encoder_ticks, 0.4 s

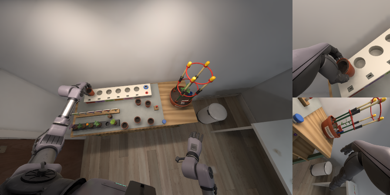R joints -43 22 133 150 47 -160, 280 -314 171, 24 -51 -83, 97 11 21, 96, tips 15 -12 123, 26 105 124, 5 106 125, -16 106 122, -40 102 103. L joints 3 42 78 36 -48 11, 480 592 164, 0 -1 -100, -96 -28 0, 51, tips 15 -14 124, 23 -79 126, 5 -80 125, -13 -74 122, -34 -74 109. Torso joints 674. Base. Camera 217 14 923, 38 9 -92, 23 -97 0
1561,2298,3562,3756,2584,228,96,15,-12,123,26,105,124,5,106,125,-16,106,122,-40,102,103,2084,2530,2938,2460,1503,2175,51,15,-14,124,23,-79,126,5,-80,125,-13,-74,122,-34,-74,109,674,0,0,2048

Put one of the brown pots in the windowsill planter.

1561,2297,3562,3755,2585,228,96,15,-12,123,26,105,124,5,106,125,-16,106,122,-40,102,103,2168,2514,2784,2473,1543,2105,36,16,-27,123,23,-71,125,5,-74,124,-13,-73,122,-34,-73,109,674,0,0,2048
